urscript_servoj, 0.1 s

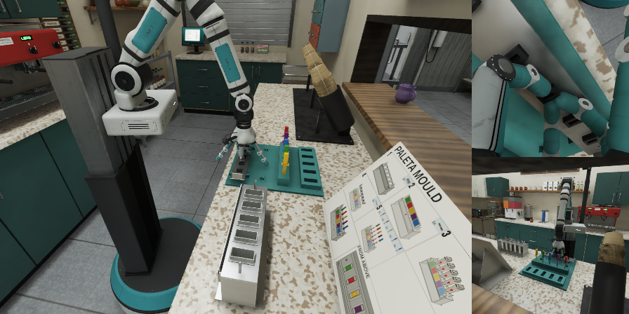R joints 6 32 126 0 22 -83, 467 -43 26, 0 0 -100, 23 97 0, 11, tips 0 -13 132, 103 -33 138, 7 12 132, -7 12 132, -101 -33 139. Torso joints 792. Base. Camera 403 -874 561, 3 84 -54, 100 -4 0
servoj([0.1073, 0.5546, 2.2027, 0.0057, 0.3789, -1.4525])
rq_move(237)
set_thumb([0.000, -0.013, 0.132])
set_index([0.103, -0.033, 0.138])
set_middle([0.007, 0.012, 0.132])
set_ring([-0.007, 0.012, 0.132])
set_little([-0.101, -0.033, 0.139])
set_torso([0.792])
set_base([0.000, 0.000, 0.0000])

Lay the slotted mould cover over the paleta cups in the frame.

servoj([0.1063, 0.5547, 2.2022, 0.0003, 0.3791, -1.4462])
rq_move(255)
set_thumb([0.000, 0.003, 0.119])
set_index([0.100, -0.032, 0.140])
set_middle([-0.001, -0.001, 0.120])
set_ring([0.000, 0.000, 0.120])
set_little([-0.099, -0.032, 0.140])
set_base([0.000, 0.000, 0.0001])
